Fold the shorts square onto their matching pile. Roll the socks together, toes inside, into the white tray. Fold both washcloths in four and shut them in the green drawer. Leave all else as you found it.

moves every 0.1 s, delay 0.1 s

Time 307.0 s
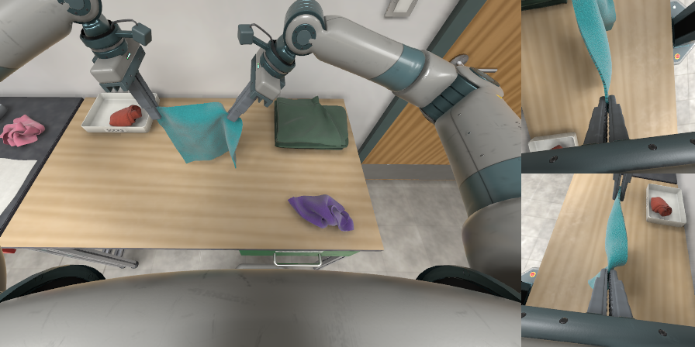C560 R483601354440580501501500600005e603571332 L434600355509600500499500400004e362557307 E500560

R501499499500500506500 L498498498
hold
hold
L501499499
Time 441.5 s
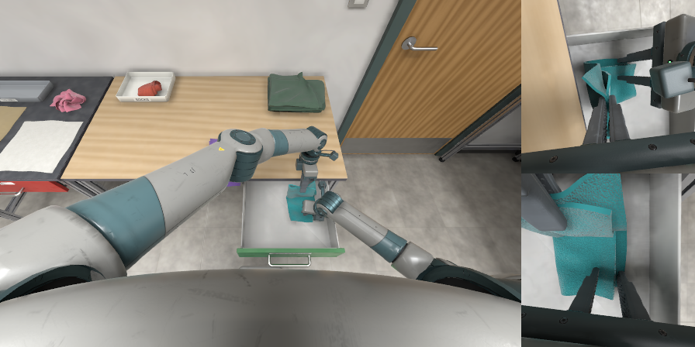C560 R558729331496598521598508482034e612638254 L547703348499597476500476403005e489596319 E500560

R503501499
R502501499499504500500
hold
hold
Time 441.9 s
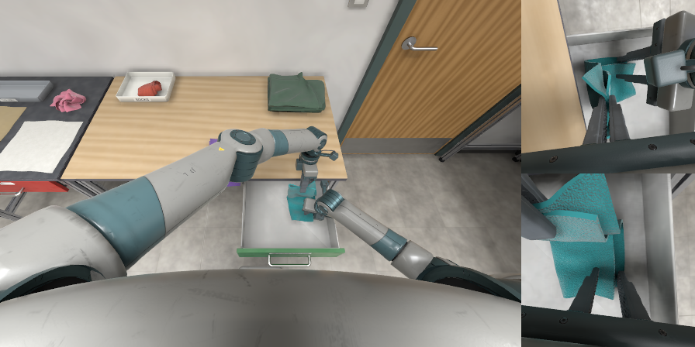C560 R559729331496598519597508476034e612638254 L547703348499597476500476403005e489596319 E500560

hold
R500499497
R499496497500499500503
R499491495500498499500
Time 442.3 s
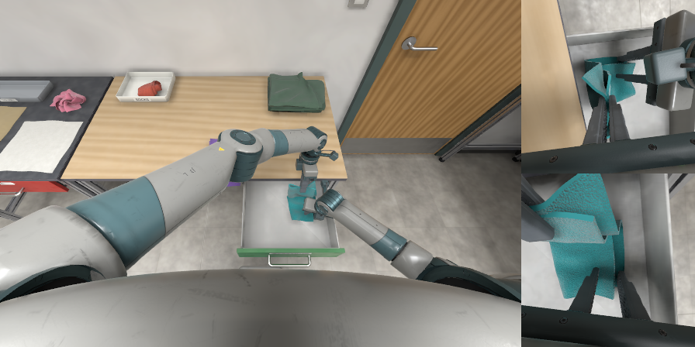C560 R559729331496598519597508476035e612638254 L547703348499597475500475403005e489596319 E500560

R498486495501497499503
R498482494502497499500
R498480494502497499500
R497480494501497499500
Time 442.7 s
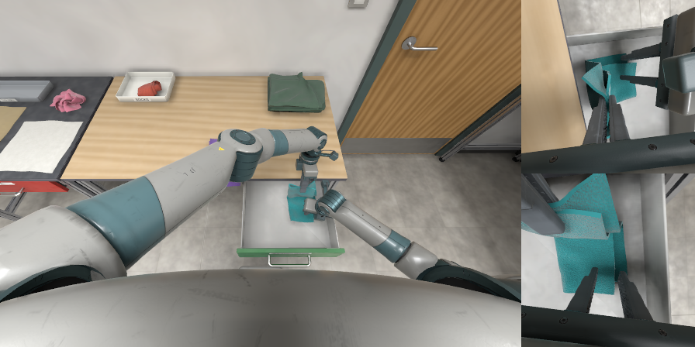C560 R559724329497598521597508479038e614637252 L547703348499597475499475403005e489596319 E500560

R497481494501497499500
R498485495
R498488496501499500500
hold
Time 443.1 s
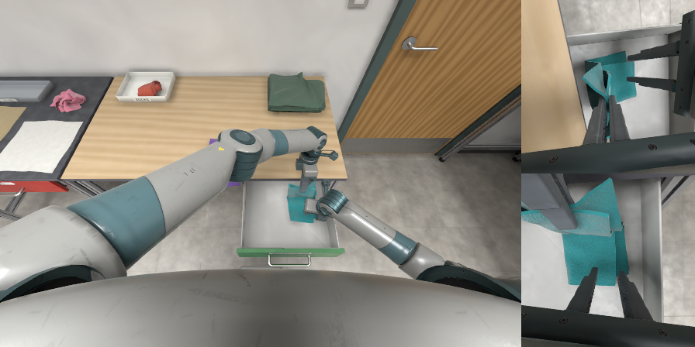C560 R558719327497598521598507482038e616636251 L547703348499597475500475403005e489596319 E500560

hold
hold
hold
R499501498501498499494
R499503496502496499479
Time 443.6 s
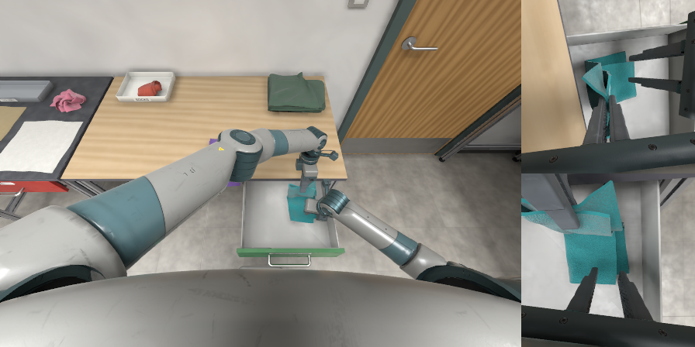C560 R558718327497598522598507482032e617635251 L547703348499597475500475403005e489596319 E500560

R499507493504494498500
R499510492505493497492
R498511492505492497500
R498511493505493497500
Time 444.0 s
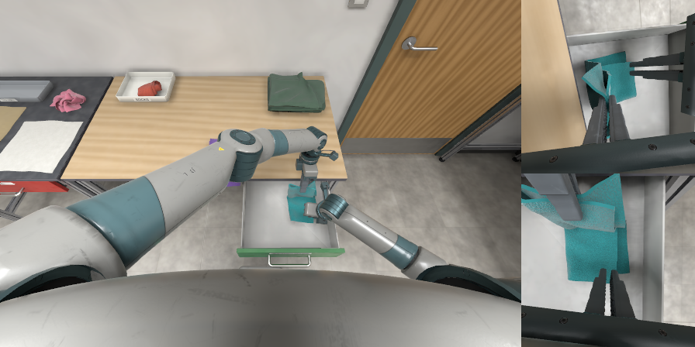C560 R558721325498597526599505489008e617636249 L547703348499597475500475403005e488596319 E500560

R498511495504494497500
R499512496503496497500
R499512497502497498500
R499511498501497498503
